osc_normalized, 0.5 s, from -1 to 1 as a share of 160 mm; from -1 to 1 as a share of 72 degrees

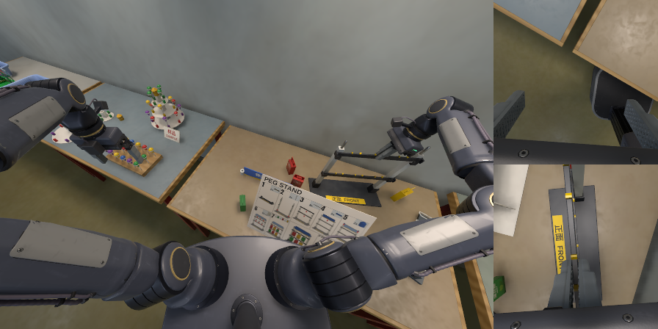R 457 -531 313, 2 26 -96, 99 -10 0, 5. L 371 410 402, 0 0 -100, 0 -100 0, 110. Base. Head 0 54. Camera 45 -1 830, 58 0 -81, 0 -100 0

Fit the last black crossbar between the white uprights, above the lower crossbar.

[-0.005, -0.004, -0.065, 0.000, 0.000, 0.000, 1.00, 0.000, 0.000, 0.000, 0.000, 0.000, 0.000, -1.00, 0.000, 0.000, 0.000, 0.000, 0.000]
